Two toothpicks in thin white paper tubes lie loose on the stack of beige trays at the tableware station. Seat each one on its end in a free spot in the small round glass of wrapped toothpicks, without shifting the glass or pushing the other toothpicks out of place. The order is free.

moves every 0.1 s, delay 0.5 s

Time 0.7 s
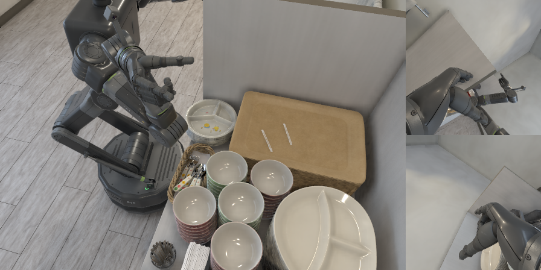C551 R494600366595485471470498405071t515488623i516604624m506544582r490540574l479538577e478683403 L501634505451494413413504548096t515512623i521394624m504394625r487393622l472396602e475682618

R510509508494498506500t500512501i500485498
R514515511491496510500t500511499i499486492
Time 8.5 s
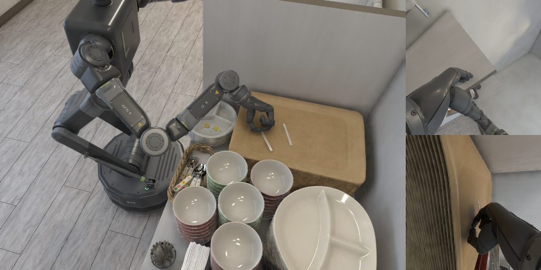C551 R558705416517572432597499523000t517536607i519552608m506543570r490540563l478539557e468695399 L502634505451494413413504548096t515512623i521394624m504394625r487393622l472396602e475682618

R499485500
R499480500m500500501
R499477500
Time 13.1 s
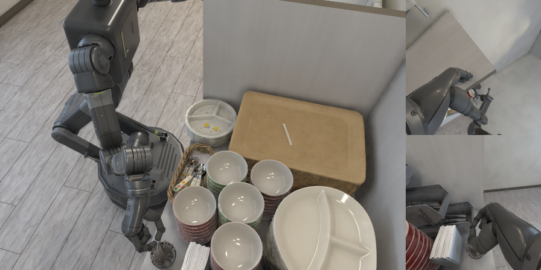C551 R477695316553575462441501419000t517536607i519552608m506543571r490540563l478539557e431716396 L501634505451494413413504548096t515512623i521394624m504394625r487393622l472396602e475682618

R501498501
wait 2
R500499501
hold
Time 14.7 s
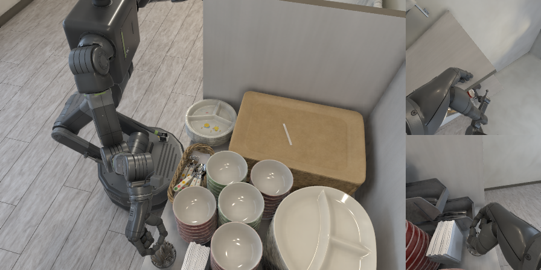C551 R478705316556573461441502419000t517536607i519552608m506543571r490540563l478539557e429722403 L501634505451494413413504548096t515512623i521394624m504394625r487393622l472396602e475682618

R500513500
R500511500
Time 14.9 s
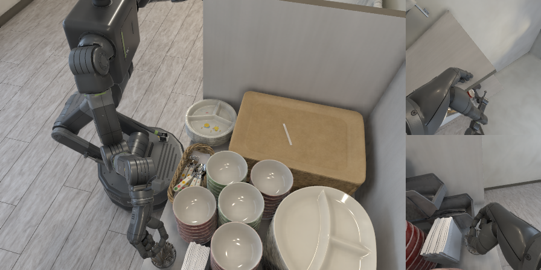C551 R478710316556572460441502420000t517536607i519552608m506543571r490540563l478539557e428724406 L501634505451494413413504548096t515512623i521394624m504394625r487393622l472396602e475682618

R500506501
hold
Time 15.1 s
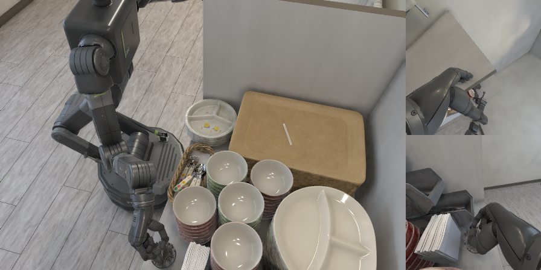C551 R478714317556572460441502420000t517536607i519552608m506543571r490540563l478539557e426725407 L501634505451494413413504548096t515512623i521394624m504394625r487393622l472396602e475682618

hold
hold
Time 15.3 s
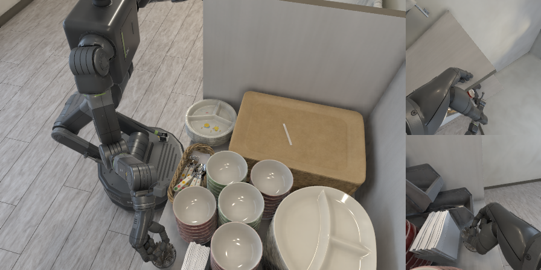C551 R478717317556572460441502420000t517536607i519552608m506543571r490540563l478539557e426726409 L501634505451494413413504548096t515512623i521394624m504394625r487393622l472396602e475682618

Rt500501500i500499500
Rt501500500i500499500
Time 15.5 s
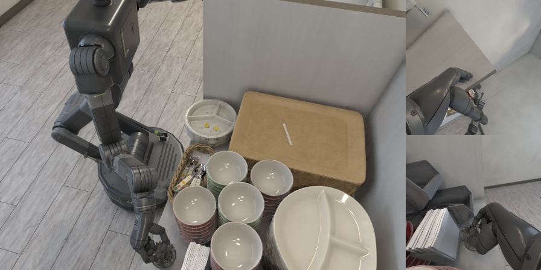C551 R478719317556572460441502420000t517536607i519552608m506543571r490540563l478539557e425726410 L501634505451494413413504548096t515512623i521394624m504394625r487393622l472396602e475682618

Rt500499500i500501500
Rt500498500i500502500
Rt500496500i500505500
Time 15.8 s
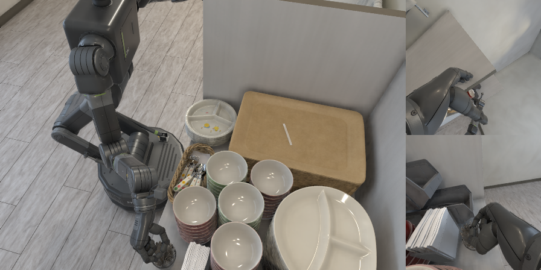C551 R478719317556572460441502420000t517536607i519552608m506543571r490540563l478539557e425726410 L501634505451494413413504548096t515512623i521394624m504394625r487393622l472396602e475682618

Rt500492500i499511500m500500502r500500502l500500501
Rt500495500l500500502
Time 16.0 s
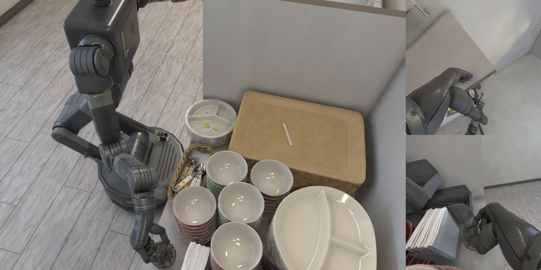C551 R478719317556572460441502420000t518536607i519552608m506543571r490540563l478539557e425726410 L501634505451494413413504548096t515512623i521394624m504394625r487393622l472396602e475682618

Rt500498500m500500502r500500502
Rt500501500r500500502l501500501
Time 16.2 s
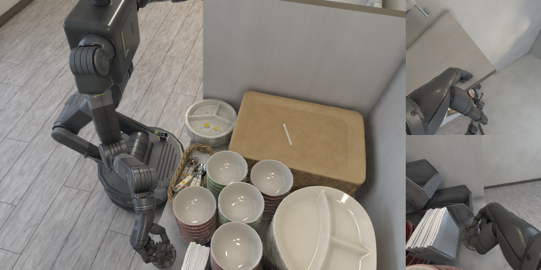C551 R478719317556572460441502420000t518535607i519553608m506543571r490540563l478539557e425726410 L501634505451494413413504548096t515512623i521394624m504394625r487393622l472396602e475682618

R500499500m500500501l501500501
R500497500
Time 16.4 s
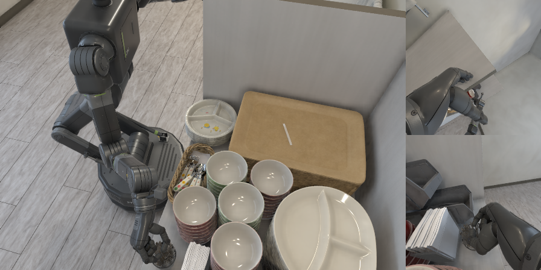C551 R478719317556572460441502420003t518532607i519557608m506543572r490540563l478539557e425726410 L501634505451494413413504548096t515512623i521394624m504394625r487393622l472396602e475682618

R500495500
R500491501
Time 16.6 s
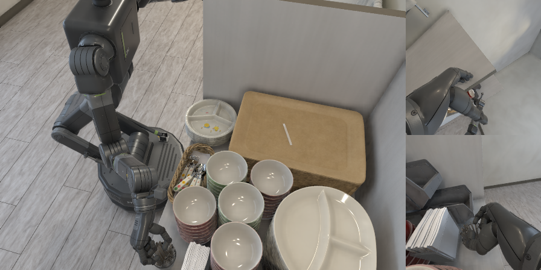C551 R478719317556572460441502420009t518529607i518563608m506543573r490540565l478539559e425726410 L501634505451494413413504548096t515512623i521394624m504394625r487393622l472396602e475682618

R500486501
R500478500
R500469500e505490485
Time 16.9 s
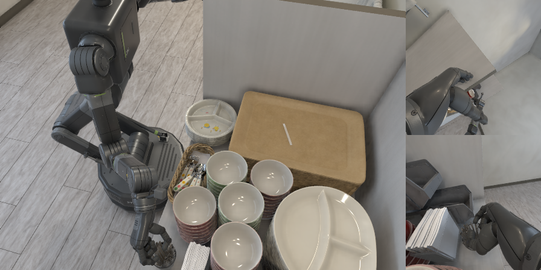C551 R478719317556572460441502420008t518530607i518564608m506543574r490540566l479539559e425726410 L501634505451494413413504548096t515512623i521394624m504394625r487393622l472396602e475682618

R501463502499498501500e505488481
R503459504498496503500e505487480
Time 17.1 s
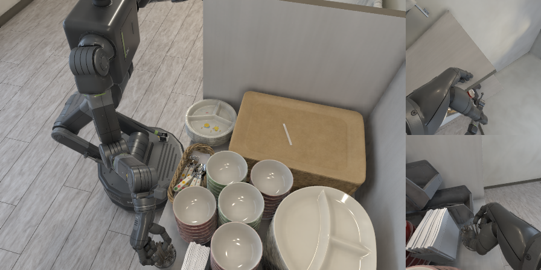C551 R478718316556572460441502420008t518530607i518564608m506543574r490540566l479539560e426726409 L501634505451494413413504548096t515512623i521394624m504394625r487393622l472396602e475682618

R509457509495492506500e504486480
R516453517492487510500e500485479
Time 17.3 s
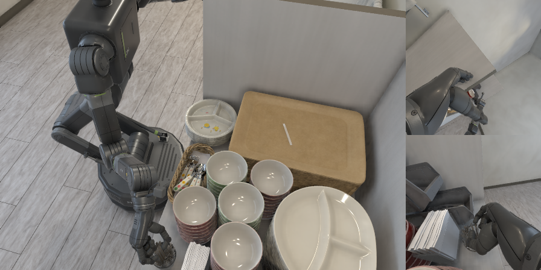C551 R478715317556572460441502420008t518530607i518564608m506543574r490540566l479539560e427725407 L501634505451494413413504548096t515512623i521394624m504394625r487393622l472396602e475682618

R523456525489483512500e498486481
R528464531488481514500e498488484
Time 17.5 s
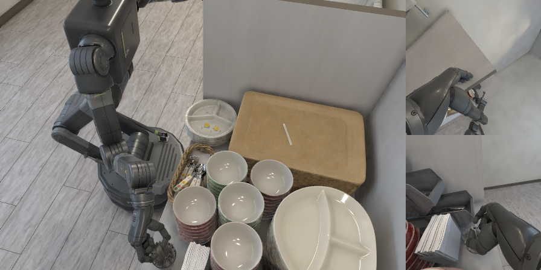C551 R478708316556572460441502420008t518530607i518564608m506543574r490540566l479539560e428723404 L501634505451494413413504548096t515512623i521394624m504394625r487393622l472396602e475682618

R532473535488480514500e498489487
R533480536488481514500e499490488
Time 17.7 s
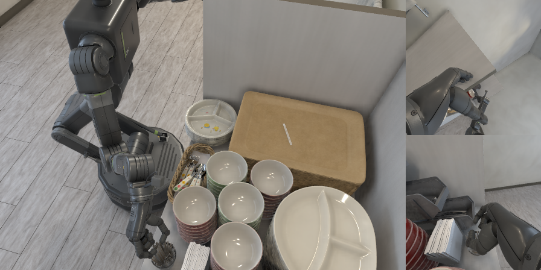C551 R479700317556573461443499418008t518530607i518564608m506543574r490540566l479539560e429720400 L501634505451494413413504548096t515512623i521394624m504394625r487393622l472396602e475682618

R534485537488481514500e499490489
R534488537488480515500
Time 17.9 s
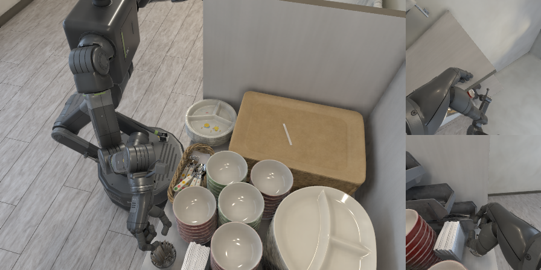C551 R482691321554575461453489413008t518530607i518564608m506543574r490540566l479539560e429717395 L501634505451494413413504548096t515512623i521394624m504394625r487393622l472396602e475682618

R534490537488479515500
R534494537487479514500
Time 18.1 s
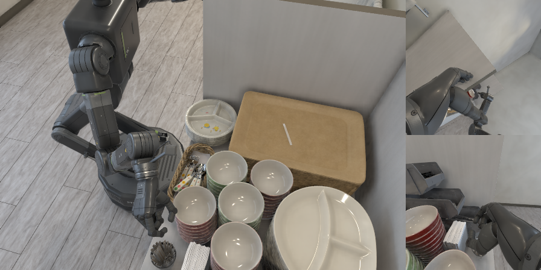C551 R488684328552577462467477409008t518530607i518564608m506543574r490540566l479539560e428714393 L501634505451494413413504548096t515512623i521394624m504394625r487393622l472396602e475682618

R534496536487479514500
R534497536488480515500
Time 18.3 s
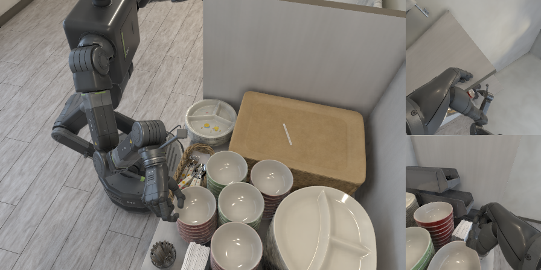C551 R495681335549578462481467408008t518530607i518564608m506543574r490540566l479539560e428712390 L501634505451494413413504548096t515512623i521394624m504394625r487393622l472396602e475682618

R534498536488480515500
R534500536487479515500e512485491
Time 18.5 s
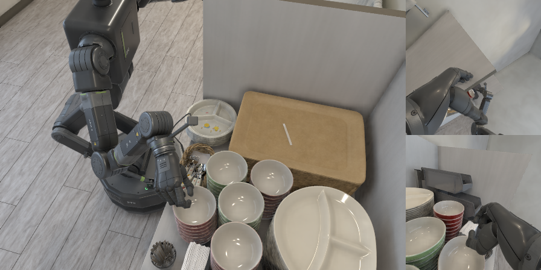C551 R502679343545580462498458409008t518530607i518564608m506543574r490540566l479539560e429710388 L501634505451494413413504548096t515512623i521394624m504394625r487393622l472396602e475682618

R534501535488479514500e513486492
R533501535488479514500
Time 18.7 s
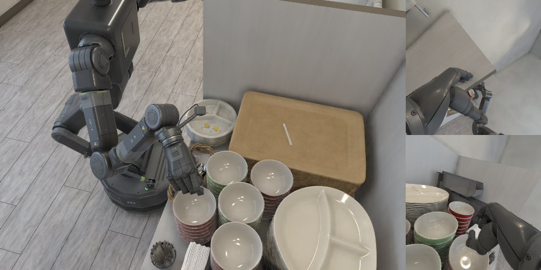C551 R508678350543581460516450415008t518530607i518564608m506543574r490540566l479539560e430708386 L501634505451494413413504548096t515512623i521394624m504394625r487393622l472396602e475682618

R533502536488480514500
R534503536487480515500
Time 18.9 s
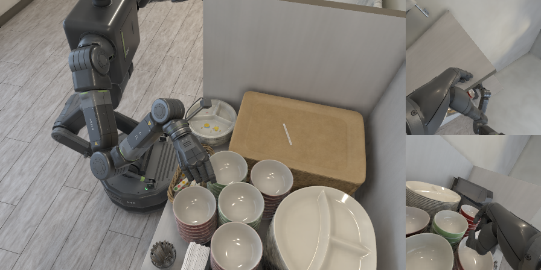C551 R515677357539582459533446423008t518530607i518564608m506543574r490540566l479539560e433705385 L501634505451494413413504548096t515512623i521394624m504394625r487393622l472396602e475682618

R535505536488479515500
R535506536488479515500
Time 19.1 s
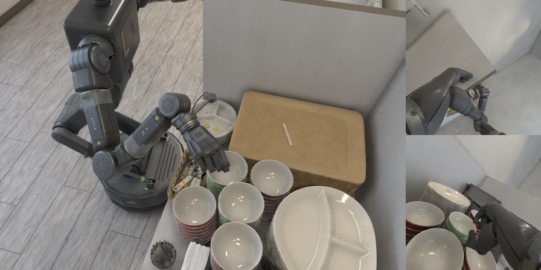C551 R522678365536582457550443434008t518530607i518564608m506543574r490540566l479539560e435702383 L501634505451494413413504548096t515512623i521394624m504394625r487393622l472396602e475682618

R534507537488480514500
R534507537488480514500
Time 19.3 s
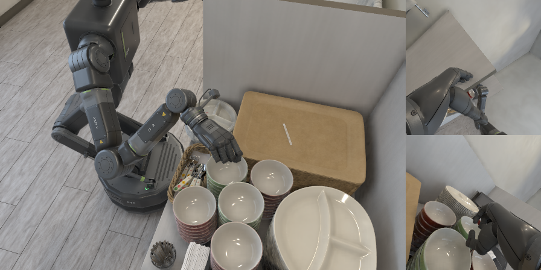C551 R529678372534582455564444447008t518530607i518564608m506543574r490540566l479539560e440700383 L501634505451494413413504548096t515512623i521394624m504394625r487393622l472396602e475682618

R535508537488480514500
R535509538488480514500
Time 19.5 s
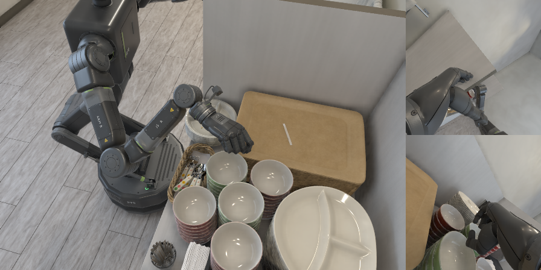C551 R536679379532581451576448462008t518530607i518564608m506543574r490540566l479539560e445698383 L501634505451494413413504548096t515512623i521394624m504394625r487393622l472396602e475682618

R536512539488480514500
R536513539489481513500
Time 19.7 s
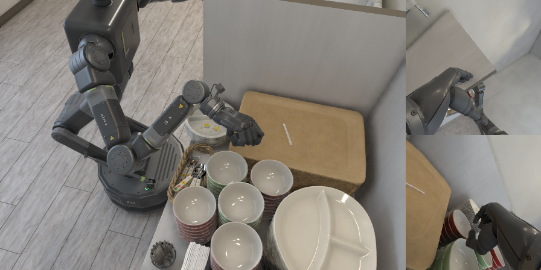C551 R543681386530580449586454478008t518530607i518564608m506543574r490540566l479539560e451696385 L501634505451494413413504548096t515512623i521394624m504394625r487393622l472396602e475682618

R536515538489482513500
R534517536490483512500
